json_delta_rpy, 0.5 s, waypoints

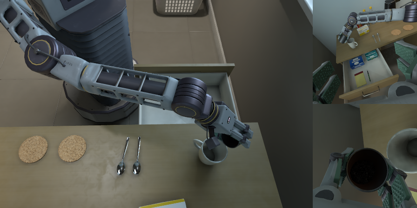R 912 -63 357, 64 36 -68, -68 -14 -72, 56. L 426 197 631, 54 -66 -52, -78 -63 -2, 112. Camera 854 -367 908, -30 35 -89, 73 69 3

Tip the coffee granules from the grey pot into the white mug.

{"right": {"position": {"x": 1.0, "y": -5.6, "z": -4.0}, "rotation": {"roll": 20.5, "pitch": -1.1, "yaw": -6.8}, "grip": 0.46}, "left": {"position": {"x": 0.1, "y": -0.7, "z": -0.1}, "rotation": {"roll": 0.1, "pitch": -0.1, "yaw": 0.0}}}
